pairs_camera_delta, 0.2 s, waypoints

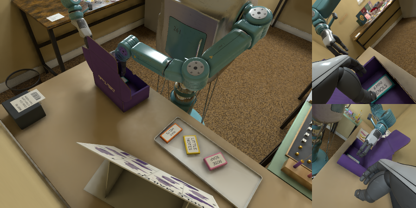R -336 -283 1069, -8 65 76, 51 68 -53, 26, tips 15 26 125, 21 67 126, 4 68 125. L -182 -164 1026, -8 65 76, 70 58 -42, 56, tips 15 -11 124, 21 -82 126, 4 -82 125. Base. Camera 790, 8 -65 -76

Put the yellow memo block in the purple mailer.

R: position x=+0 y=+0 z=+0 rotation rx=-0.1 ry=-0.1 rz=-0.1 thumb thumb_x=+0 thumb_y=+0 thumb_z=+0 index index_x=+0 index_y=+0 index_z=+0 middle middle_x=+0 middle_y=+1 middle_z=+0 | L: position x=+29 y=+10 z=-29 rotation rx=+0.1 ry=+0.2 rz=-0.1 grip=+1 thumb thumb_x=-1 thumb_y=+1 thumb_z=+0 index index_x=+0 index_y=+0 index_z=+0 middle middle_x=+0 middle_y=+0 middle_z=+0 | base forward=+0 left=+0 turn_left=+0.0
